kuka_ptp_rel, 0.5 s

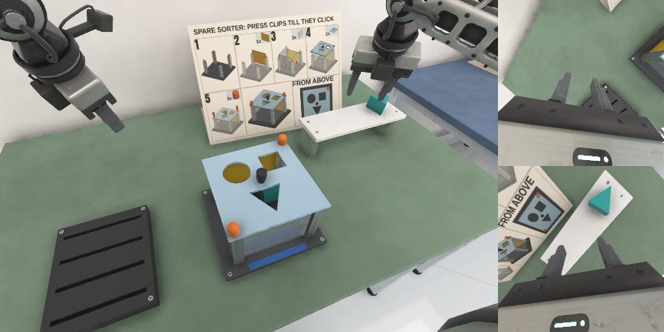R joints 80 60 -71 85 -110 90 54, 534 -406 170, 25 -15 -96, -52 -85 -1, 60. L joints 105 39 -100 99 -94 75 5, 521 142 206, 34 -6 -94, -79 -55 -25, 38. Torso joints 393. Base. Head -14 48. Camera 117 -19 465, 65 -16 -74, -24 -97 0

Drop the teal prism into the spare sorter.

R: PTP_REL {A1 1.14, A2 -5.96, A3 0.10, A4 -23.82, A5 -2.93, A6 -3.83, A7 -6.22}
